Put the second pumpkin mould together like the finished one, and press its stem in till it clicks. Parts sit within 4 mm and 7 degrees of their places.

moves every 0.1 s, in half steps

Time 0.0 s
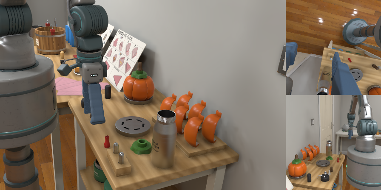C523 R469595440500600500464500593090e425458482

R497498501
B499496500
B498487500
B496475500
B494462500
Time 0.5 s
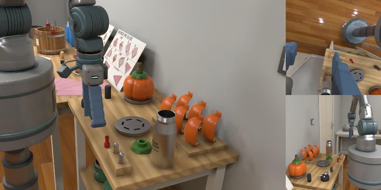C523 R471595434500600499464501593090e426458477

B492451500
B491442500
B490437500
B490434500
B490435500
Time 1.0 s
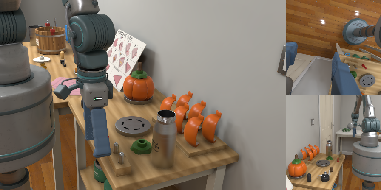C523 R477595402500600500464500593090e432458447

B490438500
B491443500
B493451500
B494462500
B496475500
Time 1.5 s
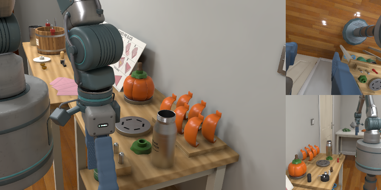C523 R483595377500600500464500593090e438458420

B498488500
hold
hold
hold
hold
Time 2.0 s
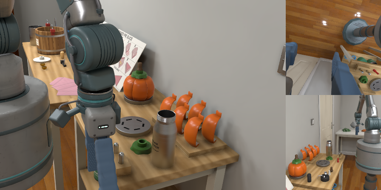C523 R483595376500600500464500593090e438458417

hold
hold
hold
R511500523500500500487
R530502549502500501500
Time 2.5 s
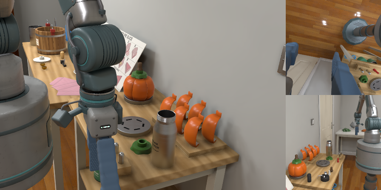C523 R485596378500600500464500593080e439458418

R549504579
R559504597502498501500
R564506607504498501500
R566506608506498500500
R568508609
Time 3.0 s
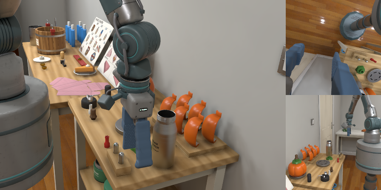C523 R501598403498600502463497593077e448459428

R568508609504498499500
R567508611504498499500
R568506609506498500500
R568506609
R568506609504498499500
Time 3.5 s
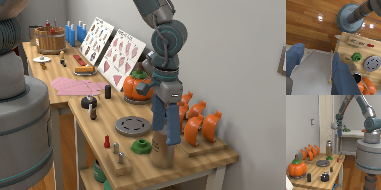C523 R519600431497600505462494592077e459464440

R568506609504498499500
R568506609506500500500
R570508609506500500500
R570508609
R568508609504498499500
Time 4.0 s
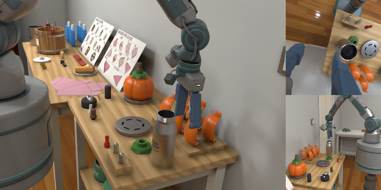C523 R538603459495600508461491592077e470472453

R568506609504498499500
R568506609506498500500
R570506609
R568508609504498499500
R568510609504498499500
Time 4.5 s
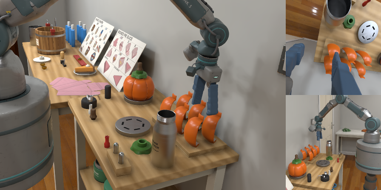C523 R556605487494599511460488591077e481486466

R567516606506498500500
R563528598
R546550573
R527568543503500497500
R511562517
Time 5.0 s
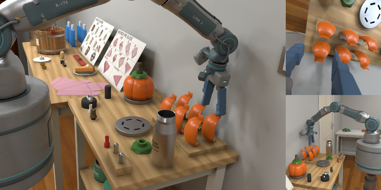C523 R568617507493599513459485590077e490506477

R501544503
R499522497
hold
hold
R498496499500500500500
hold
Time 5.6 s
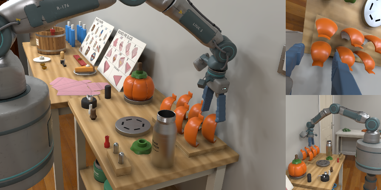C523 R568622507494599514459485590077e492510477

hold
hold
hold
R496496501
R494494500
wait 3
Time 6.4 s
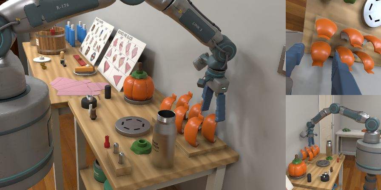C523 R568621507494599514459485590077e492510477

R494524498
R492546497
R493550495
R498534495
R499516496
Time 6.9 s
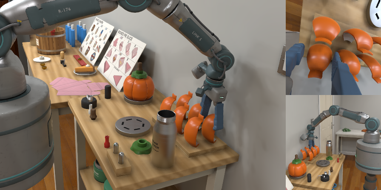C523 R568630506494599514459485590077e493515477

hold
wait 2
R496496501500500500460
R496496501500500500460
R497496501500500500460
hold
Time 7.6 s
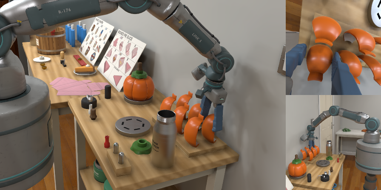C523 R568631506494599514459485590067e494516477

R498498499500500500460
R498498499500500500490
R498498499500500500490
R496498501500500500490
hold
hold
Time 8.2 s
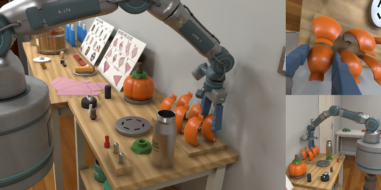C523 R568631506494599514459485590066e494516477

hold
hold
R498478499
R498452499
R497416501501498498500
R491392501500492500500
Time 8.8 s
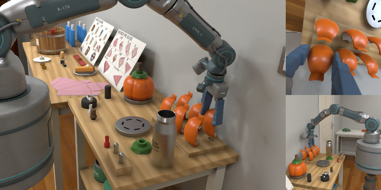C523 R568623506494599514459485590066e492510477

R482378502500480500500
R469380504500466500500
R449396506500442500500
R432414508499420502500
R421446508499408502500
